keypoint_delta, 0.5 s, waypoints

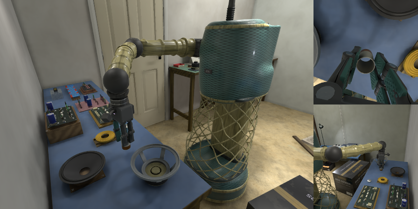R -141 383 537, 0 100 0, -69 0 73, 32. Camera 463, -2 42 91, 100 4 0

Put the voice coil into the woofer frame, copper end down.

R525443475498500503504500496
